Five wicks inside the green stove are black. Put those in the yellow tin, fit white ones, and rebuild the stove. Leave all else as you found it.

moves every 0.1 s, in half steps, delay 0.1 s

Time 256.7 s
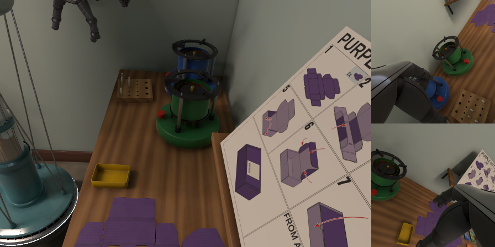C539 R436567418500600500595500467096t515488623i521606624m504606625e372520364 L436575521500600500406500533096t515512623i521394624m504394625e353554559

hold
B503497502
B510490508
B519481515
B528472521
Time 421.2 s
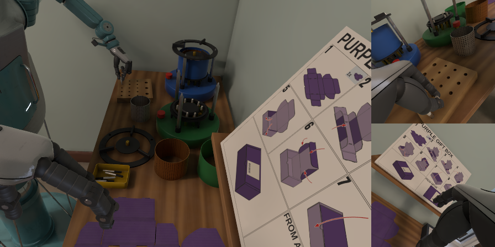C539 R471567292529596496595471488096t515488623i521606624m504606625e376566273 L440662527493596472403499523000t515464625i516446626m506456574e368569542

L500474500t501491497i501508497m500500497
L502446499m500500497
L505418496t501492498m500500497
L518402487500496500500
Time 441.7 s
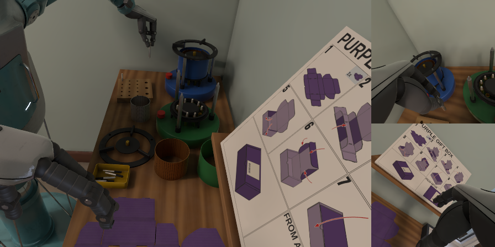C539 R471567292529596497595471488096t515488623i521606624m504606625e375566273 L476601490521595478428500431000t515463625i516446626m506456565e397562539

L483502567
L490502544e474542501
L495500522e487516500
Le496502500
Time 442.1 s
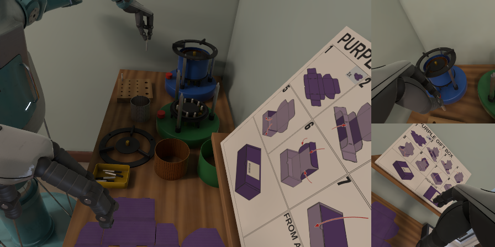C539 R471567292529596497595471488096t515488623i521606624m504606625e375565273 L472601507521595478428500431000t515463625i516446626m506456565e388580541

L500500500500500500500
hold
hold
hold
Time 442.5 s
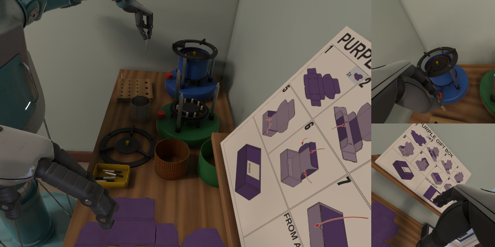C539 R471567292529596496595471488096t515488623i521606624m504606625e375565273 L472601508521595479428500431000t515463625i516446626m506456565e387580541

Le505514497
Lt500492497e509524496
Le511530495
Le514536491
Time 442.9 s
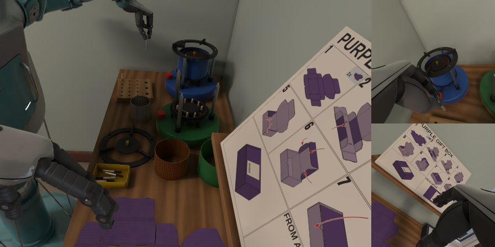C539 R471567292529596496595471488096t515488623i521606624m504606625e375565273 L472601508521595479428500431000t515463625i516446626m506456565e388582541

Le514538491
L500500500e518542487
Le524552480
Le528556476
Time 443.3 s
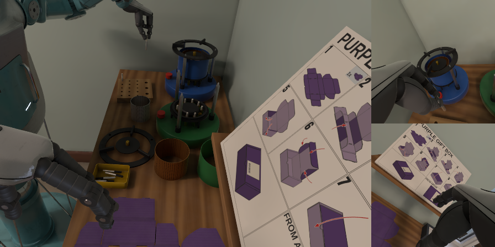C539 R471567292529596496595471488096t515488623i521606624m504606625e376566273 L472601508521595479428500431000t515463624i516446626m506456565e391591539

Le530556471
Le533558467
Le531548468
hold
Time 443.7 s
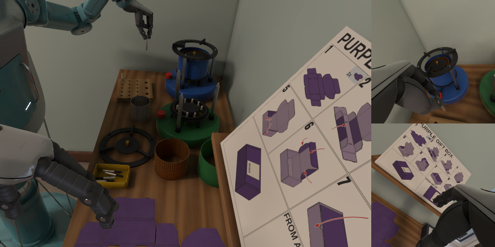C539 R471567292529596496595470488096t515488623i521606624m504606625e375565273 L472601508521595478428500431000t515463624i516446626m506456565e397603533

hold
hold
L509498487e505482506
L522494468e517460512
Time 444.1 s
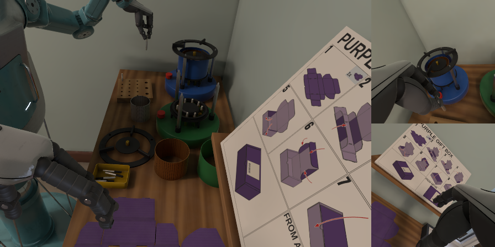C539 R471567292529596496595470488096t515488623i521606624m504606625e375566273 L472601508521595479428500431000t515463624i516446626m506456565e399606530

L541490441
L557488423e577460484
L569488415e592466466
L577488414e594470455
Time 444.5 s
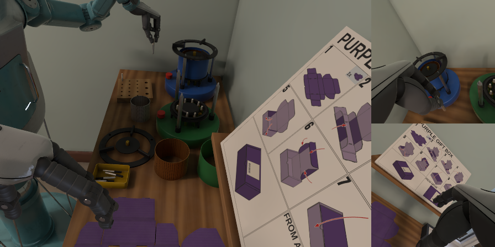C539 R471567292529596496595471488096t515488623i521606624m504606625e375566273 L481599495520596479428500430000t515463624i516446626m506456565e409597530

L581490418e588468446
L586494425e581472441
L593498430
L598500435
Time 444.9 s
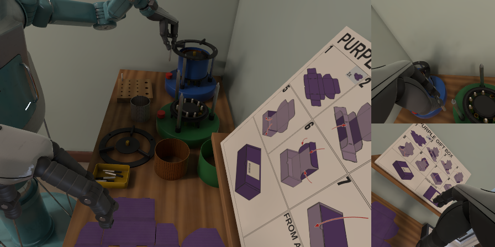C539 R471567292529596496595470488096t515488623i521606624m504606625e375565273 L499597478520596479428500430000t515463624i516446626m506456565e428591519

L599502437
L599502437
L592512442
L585524450
